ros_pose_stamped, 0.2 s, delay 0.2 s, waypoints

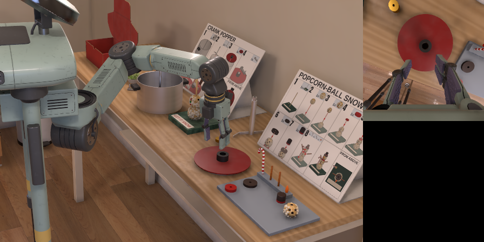R 672 -13 103, 13 8 -99, 54 -84 0, 56. Base. Camera 25 -1491 914, 30 85 -42, 95 -32 4
pose: {position: {x: 0.6722, y: -0.0134, z: 0.1027}, orientation: {x: -0.957, y: -0.279, z: -0.073, w: 0.023}}
gripper: {position: 0.0558}
base: {forward: 0.0000, left: 0.0000, turn_left: 0.000}

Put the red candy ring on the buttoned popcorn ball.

pose: {position: {x: 0.6688, y: -0.1178, z: 0.0927}, orientation: {x: -0.969, y: -0.246, z: -0.020, w: 0.006}}
base: {forward: 0.0000, left: -0.0004, turn_left: 0.000}
